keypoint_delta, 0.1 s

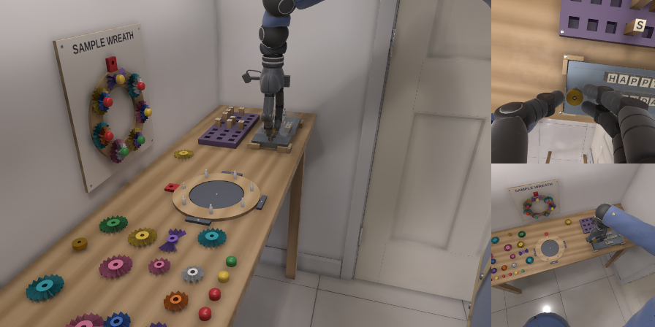R 75 406 1064, 0 100 0, 24 0 97, 28, tips 0 -26 176, 15 24 178, -15 25 178. Base. Camera 478, 0 45 89, 100 0 0

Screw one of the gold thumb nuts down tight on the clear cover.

R500499499501500495500501505t500500500i500500500m500500500 B500500500
